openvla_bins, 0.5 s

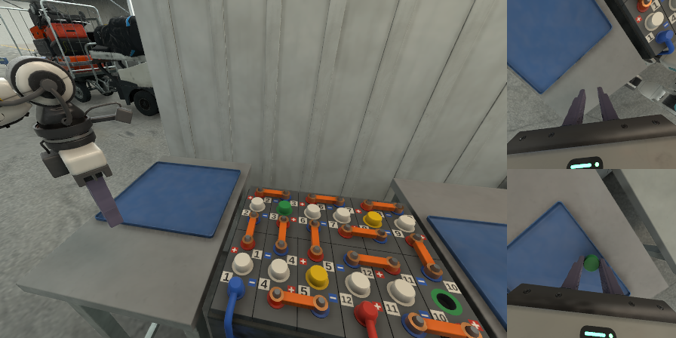R 744 218 416, 9 80 59, 56 45 -69, 36. L -296 95 426, 0 84 54, 73 37 -57, 30. Base. Camera 462, 0 -84 -54

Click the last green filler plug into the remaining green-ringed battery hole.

59 104 105 128 128 128 52 128 128 128 128 128 128 59 128 128 128
